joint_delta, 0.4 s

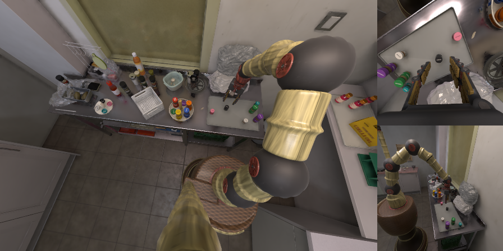R joints -6 15 30 95 1 40 23, 576 62 165, 0 1 -100, 30 95 1, 55. Torso joints 263. Base. Camera 32 208 928, 34 10 -93, 27 -96 0

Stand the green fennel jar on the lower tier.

R599532496467492506395500
